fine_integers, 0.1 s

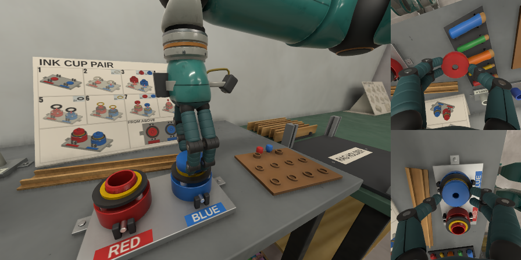R 385 -109 88, 0 -2 -100, -100 2 0, 54, tips 0 -36 145, 12 34 146, -12 35 147. L 395 242 121, 0 1 -100, 32 95 0, 45, tips 0 31 145, 12 -31 146, -12 -31 146. Base. Head -23 20. Camera 193 -37 207, 86 -37 -34, -40 -92 0
38471,-10861,8773,21959,-22308,279,5383,0,-3643,14494,1152,3449,14634,-1151,3452,14654,39547,24173,12079,-5061,-30972,-85,4473,0,3104,14512,1152,-3098,14595,-1151,-3060,14609,0,0,0,-4084,3497

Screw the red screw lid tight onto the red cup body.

38378,-10824,8773,26932,-15831,240,5451,0,-3587,14493,1151,3531,14637,-1151,3502,14658,39549,24176,12060,-5061,-30968,-84,3025,0,-71,13371,1152,-393,13695,-1152,-342,13718,-3,0,0,-4060,3497
